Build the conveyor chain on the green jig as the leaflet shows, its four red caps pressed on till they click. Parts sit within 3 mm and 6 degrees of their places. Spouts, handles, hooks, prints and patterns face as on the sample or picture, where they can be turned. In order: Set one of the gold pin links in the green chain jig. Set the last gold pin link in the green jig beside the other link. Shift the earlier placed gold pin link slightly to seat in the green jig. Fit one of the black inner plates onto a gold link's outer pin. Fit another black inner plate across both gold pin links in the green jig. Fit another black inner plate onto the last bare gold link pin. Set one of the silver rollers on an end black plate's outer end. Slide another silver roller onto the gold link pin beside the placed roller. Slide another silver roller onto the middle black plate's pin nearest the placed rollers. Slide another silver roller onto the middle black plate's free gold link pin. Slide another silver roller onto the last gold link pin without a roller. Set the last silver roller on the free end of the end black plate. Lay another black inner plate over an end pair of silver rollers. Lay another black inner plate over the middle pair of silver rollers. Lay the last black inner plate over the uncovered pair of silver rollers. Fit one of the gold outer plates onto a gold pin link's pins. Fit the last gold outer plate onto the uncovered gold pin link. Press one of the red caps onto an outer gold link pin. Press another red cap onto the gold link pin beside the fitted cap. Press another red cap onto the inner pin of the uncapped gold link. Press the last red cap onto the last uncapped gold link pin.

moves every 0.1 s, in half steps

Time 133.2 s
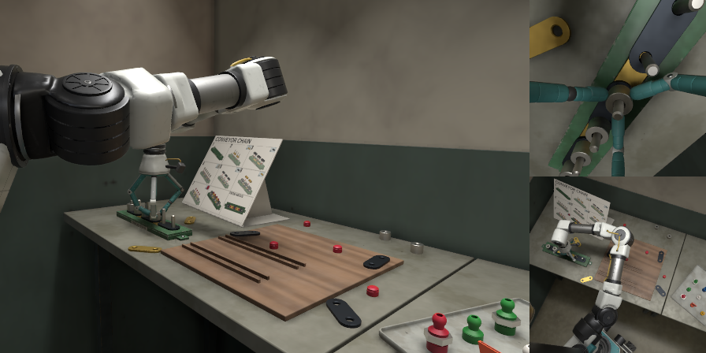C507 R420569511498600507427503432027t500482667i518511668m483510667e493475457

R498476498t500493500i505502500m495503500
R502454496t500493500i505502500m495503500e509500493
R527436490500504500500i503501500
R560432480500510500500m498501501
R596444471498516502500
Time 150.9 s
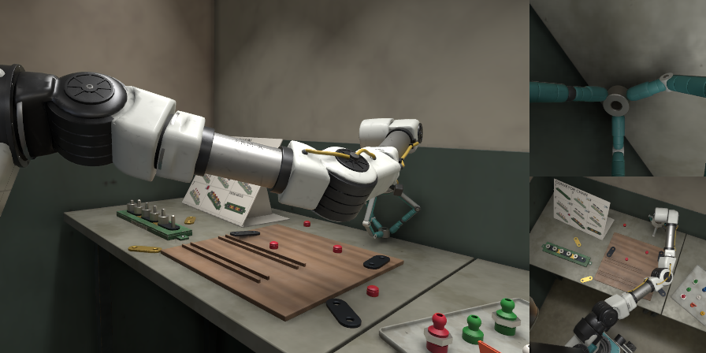C507 R579572492519597518406513531025t500481667i516509667m483511667e526520400

R485466483
R489476489i494497496m506495497
Rt500505498i493497496m507495497
Rt500506497m508495496
Ri493496496
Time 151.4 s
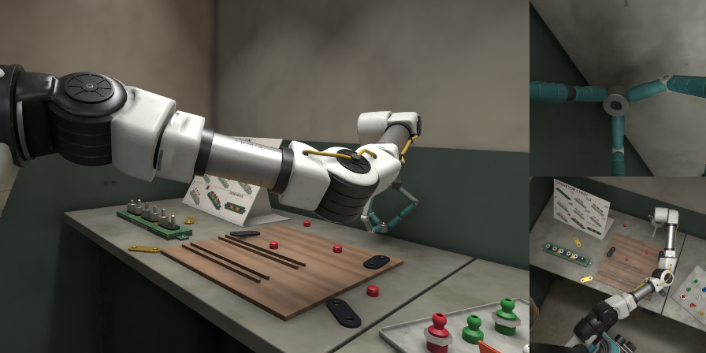C507 R578568490519597517406513531025t500481667i515509667m483510667e526521398

hold
R496494496500498500500
R484482497500496500500
R464470497498492500500
R428460497496486500500
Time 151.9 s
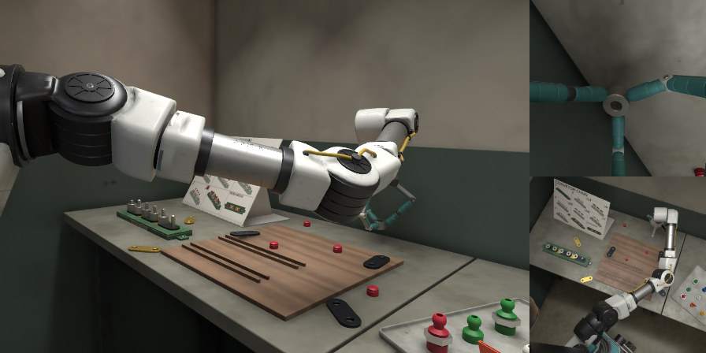C507 R574566490518597517405513528025t500482667i515509667m483511667e526520398

R394458498496478500500
R370462499494472502500
R358468498494470502500
R354474498494470504500
R354478498494468504500
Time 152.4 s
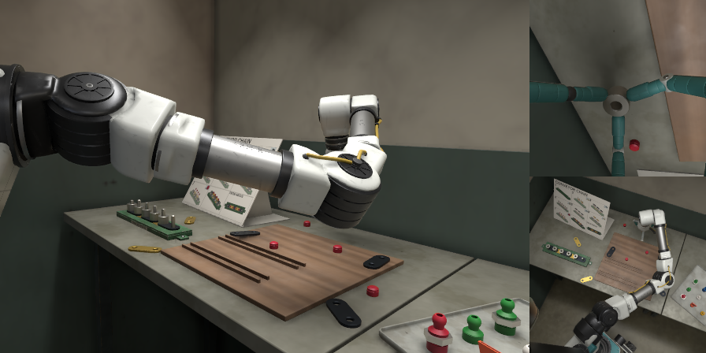C507 R548560491515597517401514509025t500482667i515509667m483511667e526522395

R354478498494468504500e501492508
R352480497494468504500
R352482497494468504500
R352486497494468504500
R354486498494468504500t500505498i492496495m507494497
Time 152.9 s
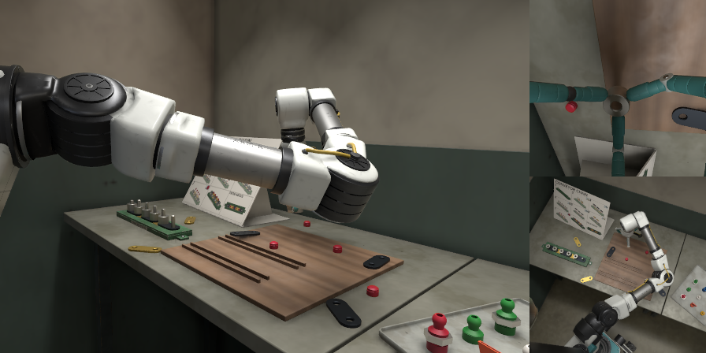C507 R518556491510598516402513486025t500482667i515509667m483511667e526521398

R354488498494468504500
R354488498496468504500
R352490497496468504500
R352490497498468504500e497462548
R354492498498468504500e494452554
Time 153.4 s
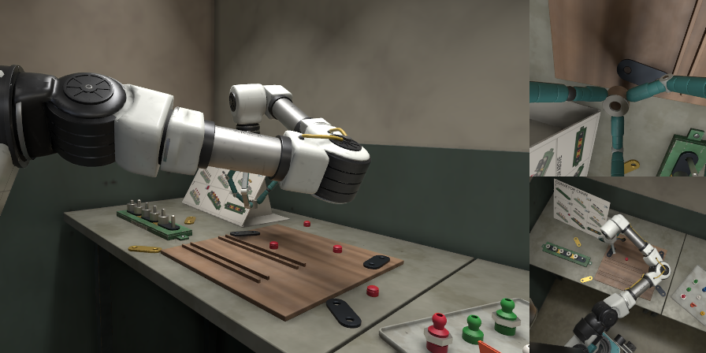C507 R487555491506599515407511464025t500481667i515509667m483510667e526515407

R354494498498468504500
R354498498496468504500
R352500497498468504500
R354502498498468504500
R356506496498468504500
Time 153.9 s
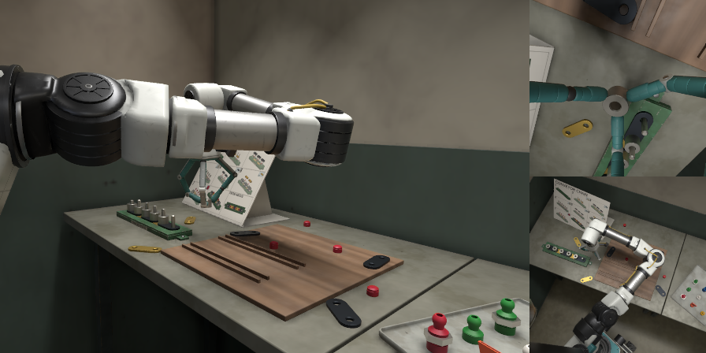C507 R457555491501599514418509444025t500481667i515509667m483510667e522502422

R366512496498470504500
R390518496500476504500
R420522496500482504500
R454516497
hold
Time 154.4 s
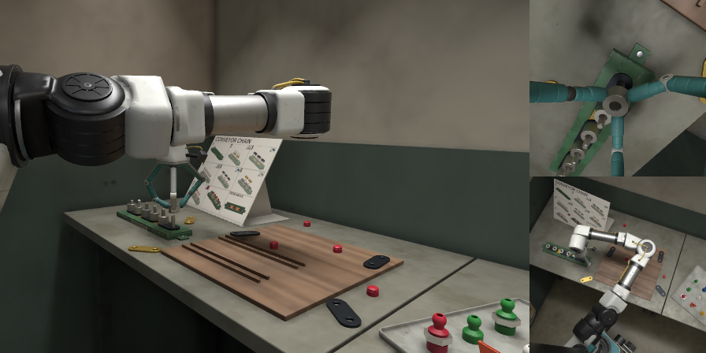C507 R439559491498599513426507433025t500481667i515509667m483510667e515490435

hold
R498498498m509496496
hold
hold
hold
R498504498
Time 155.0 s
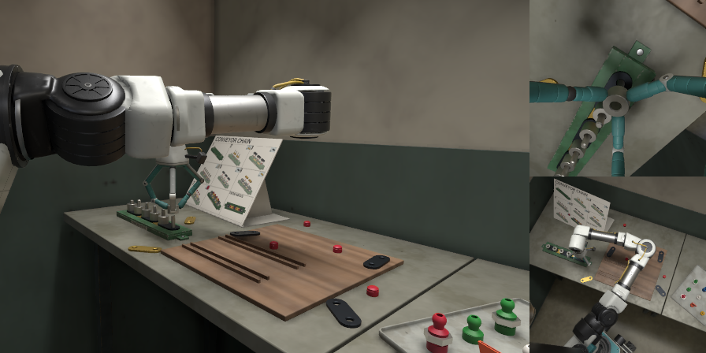C507 R438560491497599513427507432025t500481667i515509667m483510667e515490435

R500514498
R500526498
R500536498
R498540496
R498538498
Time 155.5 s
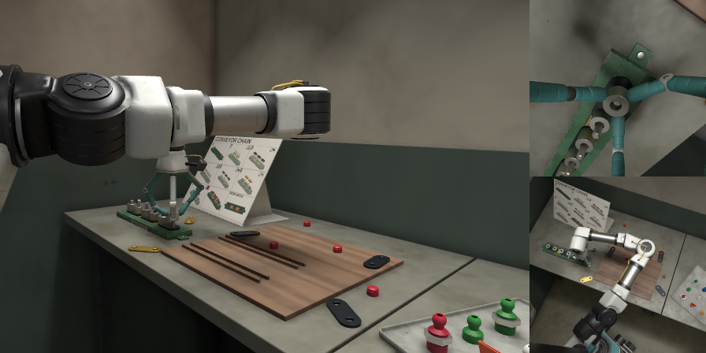C507 R438564491497599513427507432025t500481667i515509667m483511667e515491435

R498526498
hold
hold
hold
hold
R500498498t500502499i496498498m504497498
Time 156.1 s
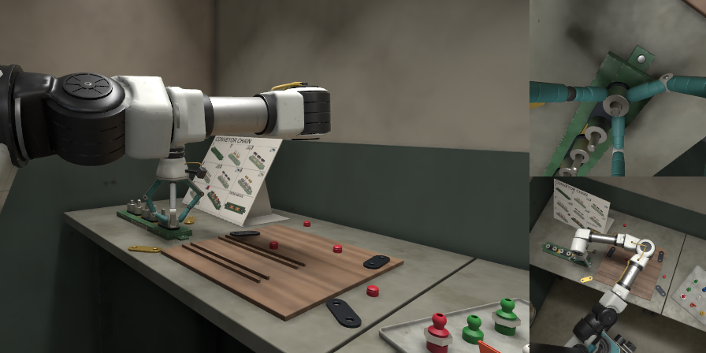C507 R438569491497599513427507432025t500481667i515509667m483511667e515491436

R500500498t500501500i499500500m501500500
Rt500499500i501501500m499500500
R498498498t500498500i502501500m499501500
Rt500497500m498501500
R498494498t500497500i502501500m498501500
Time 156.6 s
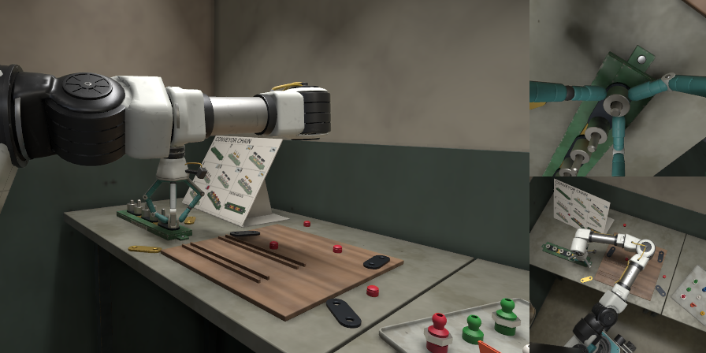C507 R438569492497599513427507432029t500479667i517510667m482512667e515491435

R498476496t500492500i508504500m493504500
R504456494502498500500t500492500i509505500m493503500
R531442482500486500500
R566442469500474498500
R597456455500462496500e551584403
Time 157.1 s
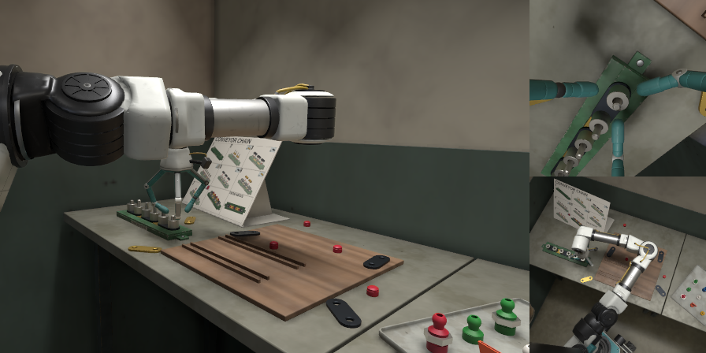C507 R442562490497599513431507428047t500470667i526515667m474515667e518494430

R612470448500456494500e544596393
R618482444500454494500e536600384
R620488444498452494500e526596388
R620492444498452494500e516592391
R620496444498452494500e507578396
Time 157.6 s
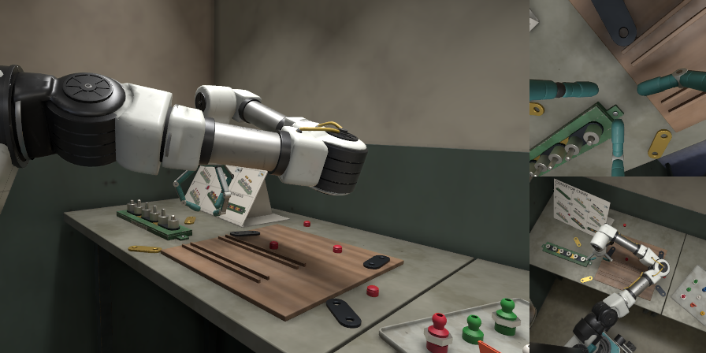C507 R466558479495599512458509410048t500470667i526515667m474515667e526514408

R620496444500452494500e506558392
R620498444500450494500e504540394
R620498442500450494500e502528394
R620500442500450494500
R620500444500452494500
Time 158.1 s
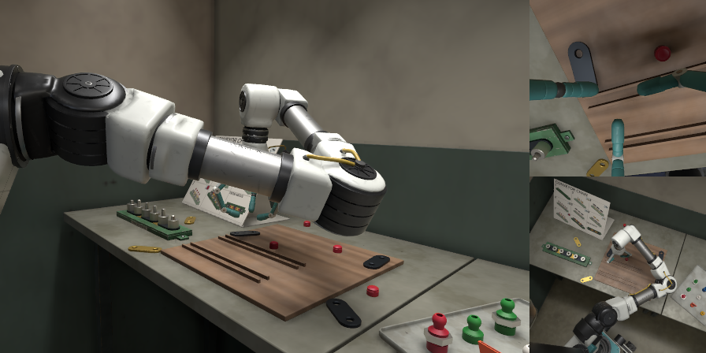C507 R489558469494599511488510401048t500470667i526515667m474515667e526524386

R620502444500452494500
R620504444500452494500
R620506444500450494500
R620506444500450494500
R620508444500450494500
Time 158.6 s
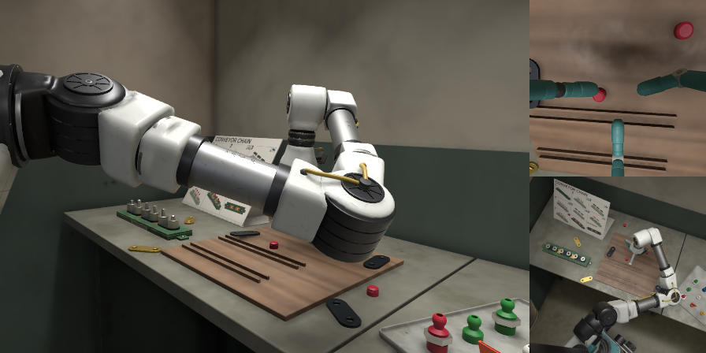C507 R516559457494599509526510404048t500470667i526515667m474515667e524527371

R620510444500450494500
R620512444502452496500
R620514444502452496500
R620516444502452496500
R618520446502452494500e498488478
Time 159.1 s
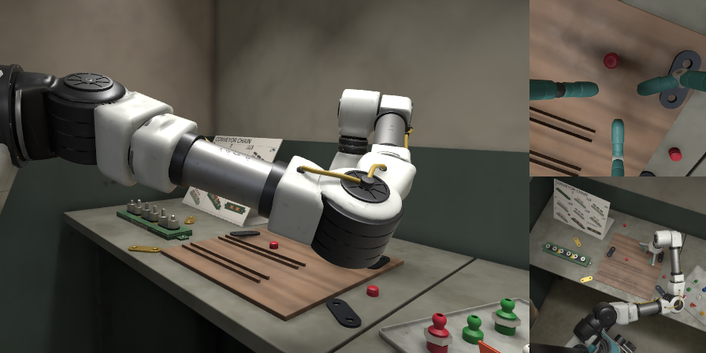C507 R541562446492599508557511418048t500470667i526515667m474515667e523525361

R610524450502454496500e499490486
R589530458500462496500e500496496
R564530469500472496500
R535520482
R515510491500492498500
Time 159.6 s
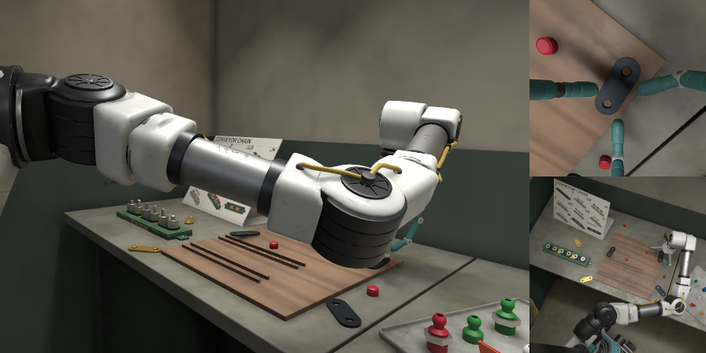C507 R559568438492599507575510435048t500470667i526515667m474515667e522524359

hold
hold
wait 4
R498498502
hold
hold
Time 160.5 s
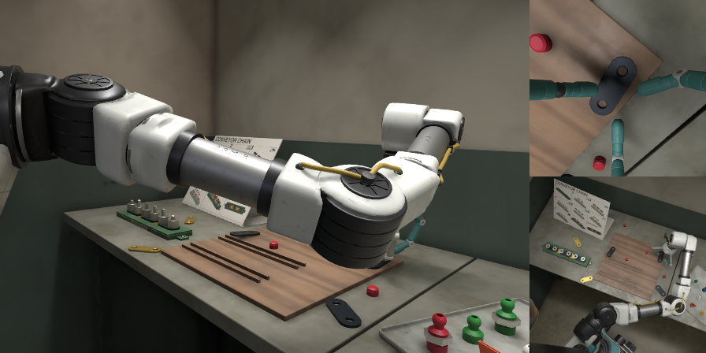C507 R559569438493600507576510436048t500470667i526515667m474515667e522524359

R496508502498500500500
R496518502496500502500
R496526504
R496526502
R496518500
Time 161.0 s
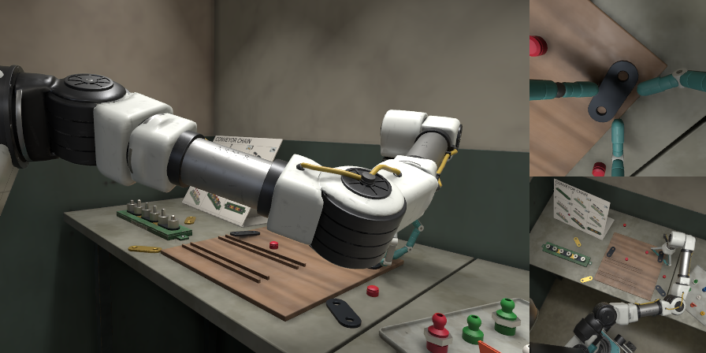C507 R559572439492600505576509436048t500470667i526515667m474515667e522525360

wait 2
R498498500
R498498500
hold
Rt500505500i496498500m504497500
hold
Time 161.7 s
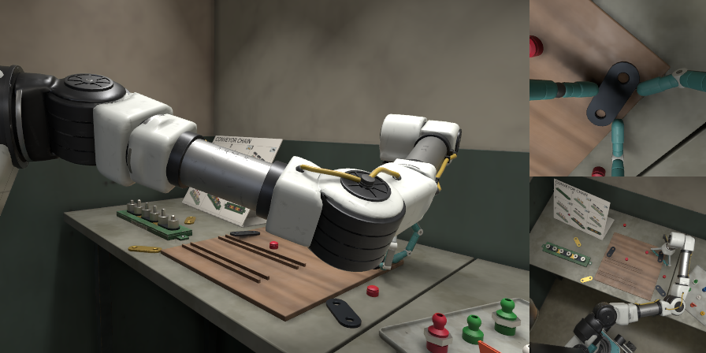C507 R559574439492600505576509436046t500471667i526515667m475515667e522525359

Rt500505500i496498500m504498500
Rt500501500
Rt500504498i496497498m504497498
hold
Rt500505498i496496498m504497498
hold
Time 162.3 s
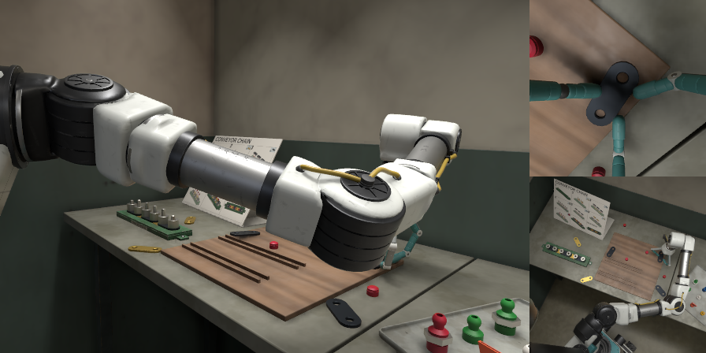C507 R559574439492600505576509436038t500474667i521513667m479513667e522525359

Rm502496499
hold
R496488502
R490474503498502500500
R469460516498508500500i499496499
R435454533498518500500
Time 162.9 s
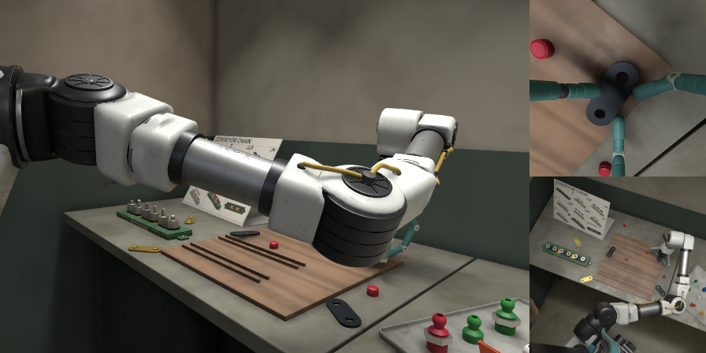C507 R556570440492600504574509434037t500473668i520513667m479513667e523524360

R406456553498528500500
R385462564498534500500e505518542
R375468571498536500500t500506497i500497500m501495499
R371472571498538500500
R368474573498538500500
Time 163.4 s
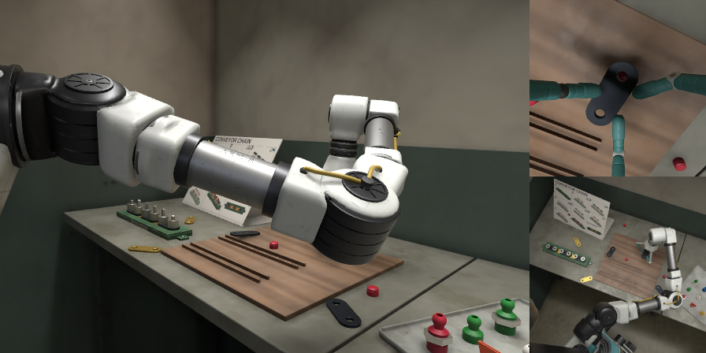C507 R536564452494600504559507419037t500473668i520513667m479513667e524526368

R368478573500540500500
R368480573500540500500
R368480573500540500500
R369482571500538500500
R369482571500538500500
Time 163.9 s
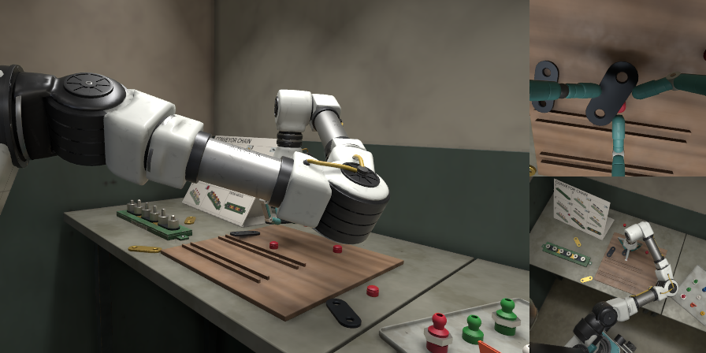C507 R507560469497600505532506406037t500473667i520513667m479513667e526525384

R369484571500538500500
R369484571500540502500
R369484571500540502500
R369486571502540502500
R369486571502540500500
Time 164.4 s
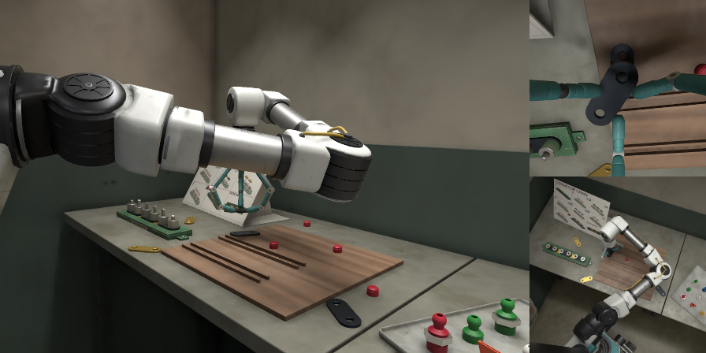C507 R480558485498600505505506400037t500473667i520513667m479513667e526514406

R369488571502540500500
R369488571502540500500
R369488571502540502500
R369488571502540502500
R369490571502538502500e428410615
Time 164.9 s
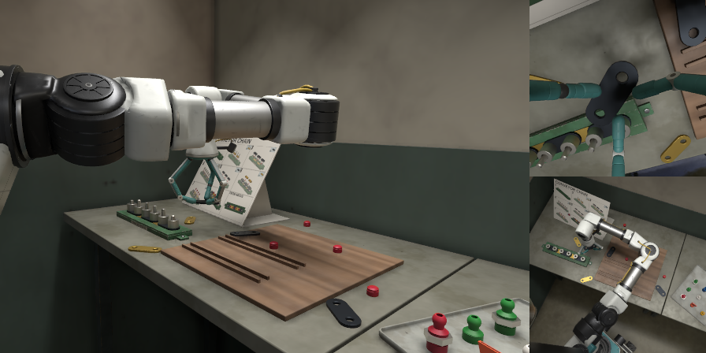C507 R454556500501600506477506403037t500473667i520513667m479513667e518494431

R367492571502538500500e416410610
R367494571502538500500
R367494571504540500500
R369494571504540502500
R369496571504538502500e378436585
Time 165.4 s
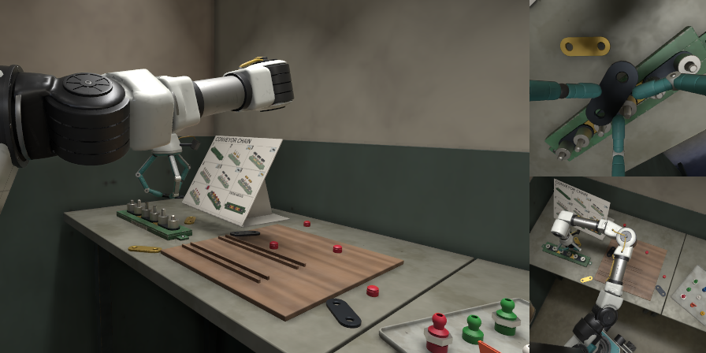C507 R427555515503600506451507413037t500473667i520513667m479513667e497476454

R369500571504538502500e370448581
R371502571504538500500e368466575
R373506569504538500500
R387512560504532502500
R411516546504526502500
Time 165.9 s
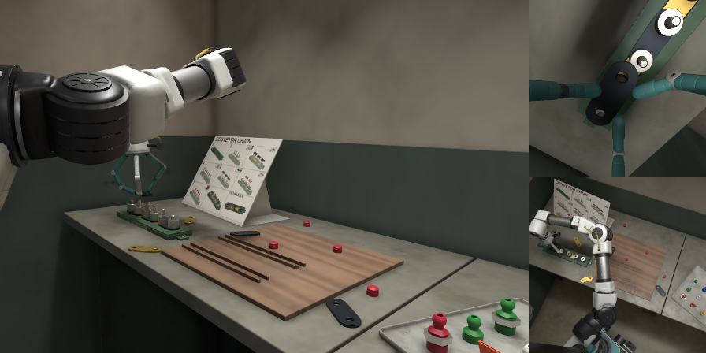C507 R404557529505600507432508427037t500473667i520513667m479513667e470468469

R442516528
R469510514502510500500
R488504505502504500500
hold
hold
R500496496
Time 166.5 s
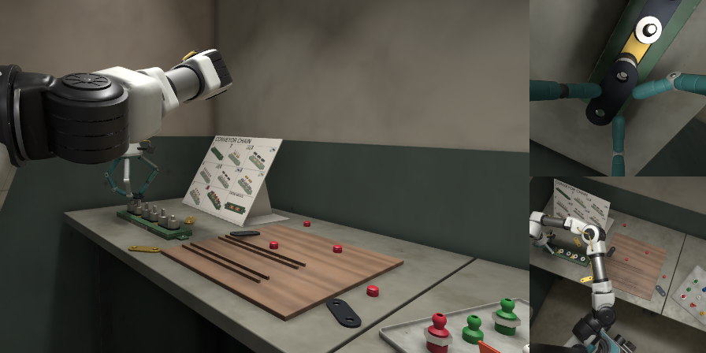C507 R397559533505600507427509432037t500473667i520513667m479513667e462469473

R500496496
R500502494
R502508494
R502514494
R500516496
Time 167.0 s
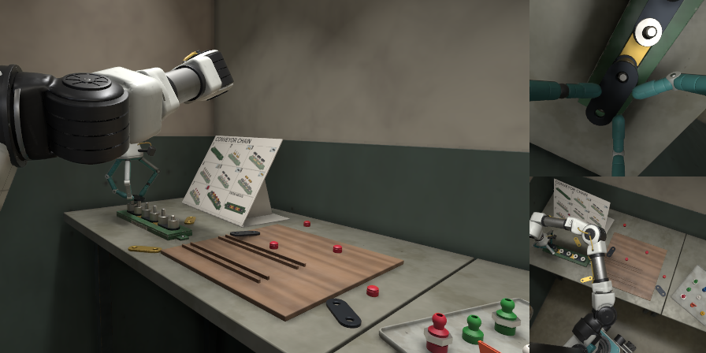C507 R397561533505600508427509432037t500473667i520513667m479513667e462469473

R498514496
R498510496
R498506496
R498506496
R498510498500500498500
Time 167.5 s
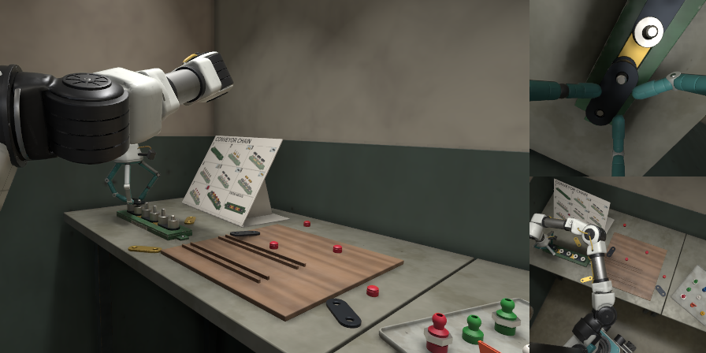C507 R397563533505600508427509432037t500473667i520513667m479513667e462470473

R500512498498500498500
R500508498
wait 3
R498498498
Rt500505498m501497499
Rt500502499i500499500m500499500
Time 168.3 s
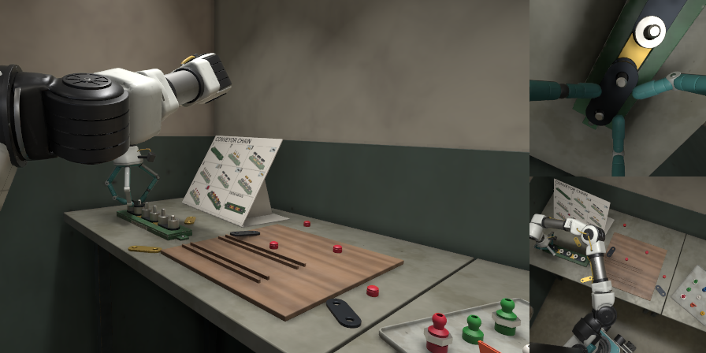C507 R397565533506600507427509432038t500473667i521513667m479513667e461471474

Rt500499500i501500500m499500500
Rt500498500i501501500m499501500
Rt500497500i502501500m498501500
Rt500497501i504502500m496502500
Rt500499500i504502500m496502500
Rm497501500
R500494496i502500500
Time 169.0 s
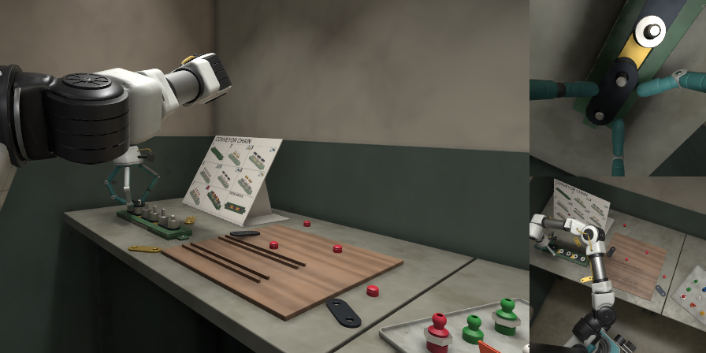C507 R397565533505600507427509432047t500470668i525515667m475515667e461471474

R500476494
R507458488500496500500e515492493
R530450466498484500500e543488481
R557456438498470500500e581492466
R576468417496458500500
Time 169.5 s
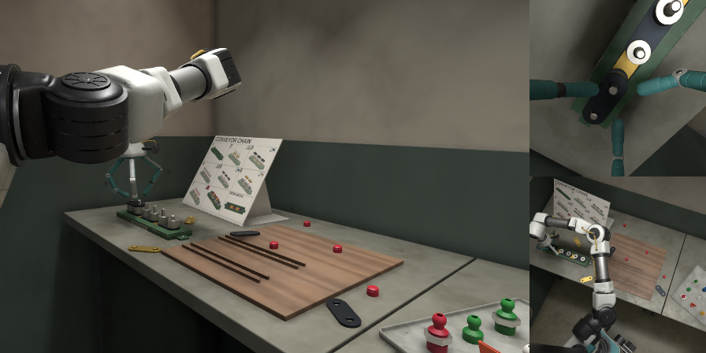C507 R403558527505600507434508425047t500470667i526515667m474515667e467468470

R587478406496452500500e608490442
R587486404496450500500e609496436
R587492402496450500500e609510432
R587496402496452500500e609530430
R587496402494452500500e607548427
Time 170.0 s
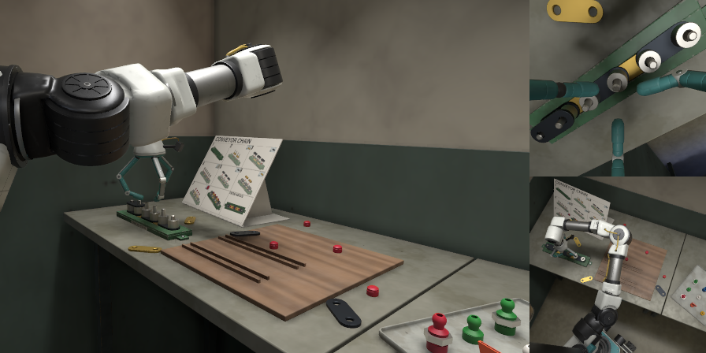C507 R421556508502600506464506407047t500470667i526515667m474515667e491468457

R587496404496452500500e606560421
R587498402496450500500e602572415
R587500402496450500500e599588409
R587500404496450500500
R587500404498452500500
